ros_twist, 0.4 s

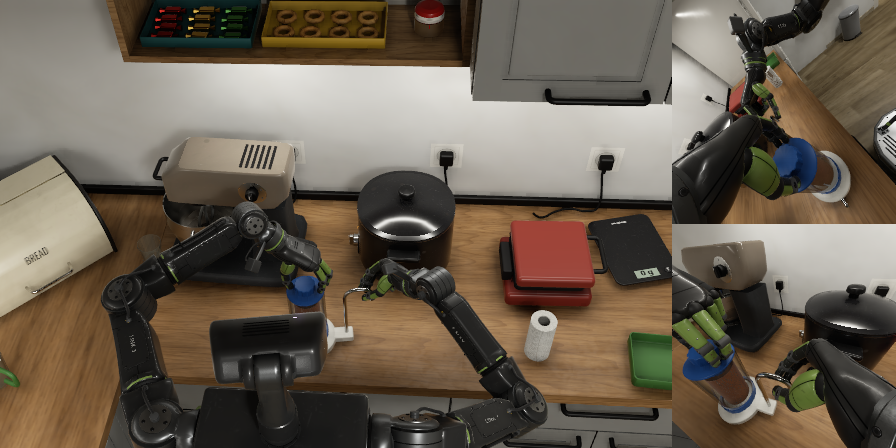R 520 -111 173, -8 64 -76, 99 13 0, 10, tips 15 34 124, 23 60 125, 6 59 125, -10 40 66, -21 39 60. L 502 24 212, 0 0 -100, 0 100 0, 53, tips 15 -13 124, 23 -80 125, 6 -81 126, -10 -40 66, -21 -39 59. Camera -603 -194 1637, 67 9 -74, 8 -100 -4

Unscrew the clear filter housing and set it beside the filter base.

right_twist: {linear: {x: 0.001, y: 0.000, z: -0.001}, angular: {x: 0.00, y: 0.00, z: 0.00}}
right_gripper: {position: 0.011}
right_thumb: {thumb_x: 0.000, thumb_y: 0.000, thumb_z: 0.000}
right_index: {index_x: 0.000, index_y: 0.000, index_z: 0.000}
right_middle: {middle_x: 0.000, middle_y: 0.000, middle_z: 0.000}
right_ring: {ring_x: 0.000, ring_y: 0.000, ring_z: 0.000}
right_little: {little_x: 0.000, little_y: 0.000, little_z: 0.000}
left_twist: {linear: {x: 0.002, y: 0.001, z: -0.003}, angular: {x: 0.00, y: 0.00, z: 0.00}}
left_gripper: {position: 0.047}
left_thumb: {thumb_x: 0.000, thumb_y: -0.014, thumb_z: 0.000}
left_index: {index_x: 0.000, index_y: 0.012, index_z: 0.000}
left_middle: {middle_x: 0.001, middle_y: 0.015, middle_z: 0.000}
left_ring: {ring_x: 0.000, ring_y: 0.000, ring_z: 0.000}
left_little: {little_x: 0.000, little_y: 0.000, little_z: 0.000}
